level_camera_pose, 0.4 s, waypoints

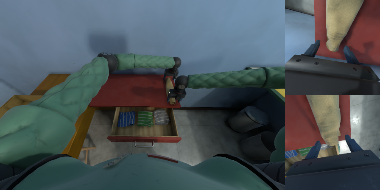R 246 633 430, -1 100 0, 100 1 -1, 80. L 252 633 690, 0 98 20, -100 0 1, 78. Base. Head 0 52. Camera 1434, 0 79 61, 100 0 0
R562658358499600500600501499080 L563658423500598520400500501078 B500500500 E500500

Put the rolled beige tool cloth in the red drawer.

R561665358499600500600501499076 L563665423500598520400500501078 E501500
